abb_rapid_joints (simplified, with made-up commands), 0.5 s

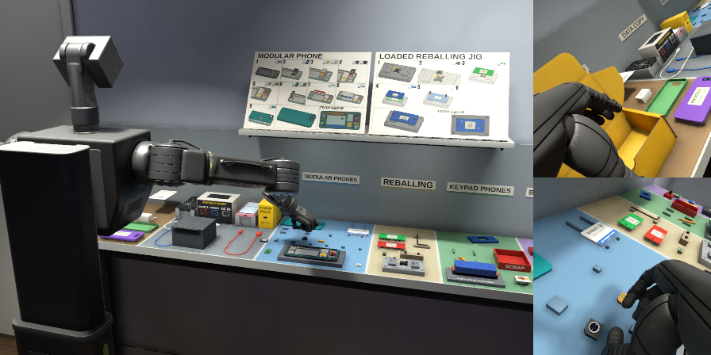R joints 72 55 -98 79 38 -67 135, 602 -440 43, 37 5 -93, 14 -99 0, 13, tips 14 21 91, 14 58 92, 5 36 62, -9 34 55, -18 33 50. L joints 132 117 -131 109 115 -57 -44, 386 421 171, 15 -30 -94, -81 51 -29, 81, tips 13 10 103, 18 -89 104, 3 -89 105, -11 -90 102, -24 -88 86. Torso joints 769. Base. Camera -952 -751 667, 93 27 -26, 28 -96 0
T_ROB_R: MoveAbsJ [72.2,55.0,-97.9,78.8,37.7,-67.0,134.8], v10, fine, tool0;
T_ROB_R: g_MoveTo 12.8;
T_ROB_R: Set_thumb [13.9,21.4,90.6];
T_ROB_R: Set_index [14.2,57.5,91.5];
T_ROB_R: Set_middle [5.4,36.2,61.9];
T_ROB_R: Set_ring [-8.6,34.3,55.0];
T_ROB_R: Set_little [-17.6,32.9,50.1];
T_ROB_L: MoveAbsJ [132.4,116.5,-130.7,108.6,115.3,-57.0,-43.6], v10, fine, tool0;
T_ROB_L: g_MoveTo 80.6;
T_ROB_L: Set_thumb [12.6,10.3,103.3];
T_ROB_L: Set_index [17.7,-89.0,104.3];
T_ROB_L: Set_middle [3.3,-89.5,105.3];
T_ROB_L: Set_ring [-10.5,-90.1,102.1];
T_ROB_L: Set_little [-23.6,-87.9,85.7];
Set_torso [769.0];
Set_base [0.0,0.0,0.0];

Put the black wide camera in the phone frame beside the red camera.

T_ROB_R: MoveAbsJ [69.1,48.3,-97.5,67.4,37.7,-62.0,133.7], v100, fine, tool0;
T_ROB_R: g_MoveTo 12.3;
T_ROB_R: Set_thumb [13.9,21.6,90.6];
T_ROB_R: Set_index [14.1,57.2,90.9];
T_ROB_R: Set_middle [5.4,36.2,61.8];
T_ROB_R: Set_ring [-8.7,34.4,55.1];
T_ROB_R: Set_little [-18.1,32.9,49.7];
